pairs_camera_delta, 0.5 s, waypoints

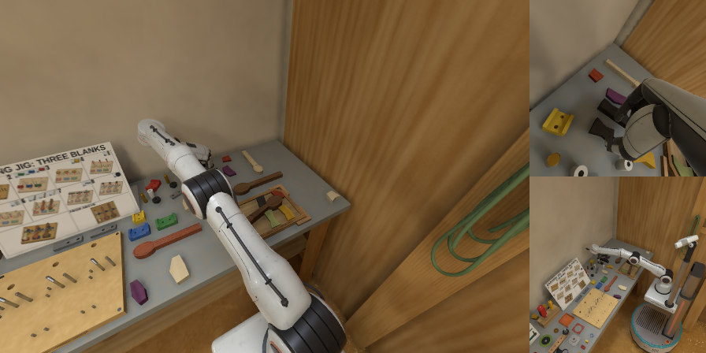R -295 -21 968, 2 75 66, 87 -34 35, 21, tips 21 36 177, 21 96 178, 9 62 106, -14 57 94, -31 55 84. Base. Camera 671, 0 -75 -66

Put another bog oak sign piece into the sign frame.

position x=-3 y=+26 z=+29 rotation rx=+0.4 ry=+0.1 rz=+0.4 grip=+1 thumb thumb_x=+0 thumb_y=+0 thumb_z=+0 index index_x=+0 index_y=+0 index_z=+0 middle middle_x=+0 middle_y=+0 middle_z=+0 ring ring_x=+0 ring_y=+0 ring_z=+0 little little_x=+0 little_y=+0 little_z=+0 | base forward=+0 left=+0 turn_left=+0.0
